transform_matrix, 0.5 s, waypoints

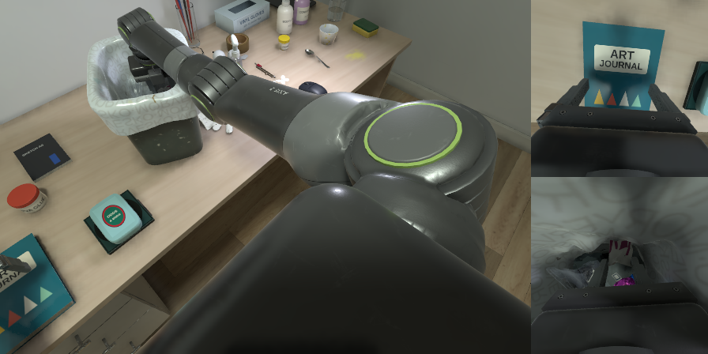R 766 -319 115, 23 -12 -96, -47 -88 0, 42. L 563 235 71, 24 0 -97, 0 -100 0, 110. Camera 106 -52 627, 38 -40 -83, -72 -69 0
right matrix: 0.852 -0.468 0.233 0.766 -0.452 -0.884 -0.121 -0.319 0.263 -0.002 -0.965 0.115; gripper: 0.042
left matrix: 0.970 0.000 0.242 0.563 0.000 -1.000 0.000 0.235 0.242 0.000 -0.970 0.071; gripper: 0.110

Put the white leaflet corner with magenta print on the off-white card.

right matrix: 0.853 -0.468 0.233 0.766 -0.453 -0.884 -0.117 -0.320 0.261 -0.006 -0.965 0.115; gripper: 0.023
